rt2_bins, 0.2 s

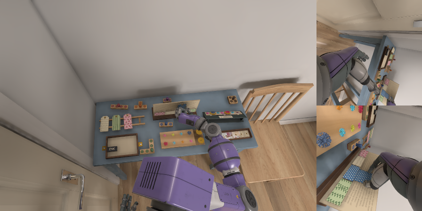R 99 -603 106, 38 -85 -36, 92 40 1, 17, tips 15 24 124, 16 68 125, 6 46 62, -10 43 55. L 211 -111 64, 1 -99 14, -58 11 81, 96, tips 15 12 123, 21 -106 124, 4 -106 125, -13 -107 122. Base. Camera 89 -126 979, 14 -46 -88, -96 -29 0

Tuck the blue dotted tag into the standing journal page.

0 128 128 125 130 128 128 249 128 128 128 128 128 128 128 128 128 128 128 128 128 128 128 128 128 128 0 128 128 128 128 128 128 128 128 128 128 128 128 128 128 128
